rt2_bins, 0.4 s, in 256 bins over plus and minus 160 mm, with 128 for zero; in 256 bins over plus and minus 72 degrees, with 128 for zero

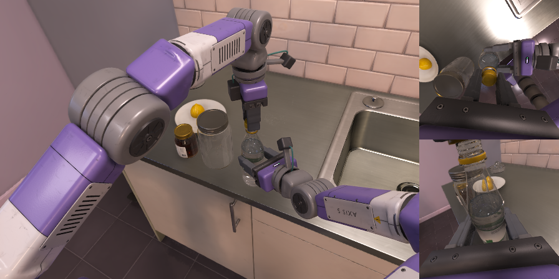R 560 -52 1013, 61 73 -30, 77 -64 0, 57. L 562 -50 1138, 1 0 -100, -86 -50 0, 30. Camera 59 -196 1594, 64 34 -69, 36 -93 -12

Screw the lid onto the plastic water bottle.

0 128 128 128 128 128 128 108 127 130 128 128 128 128 188
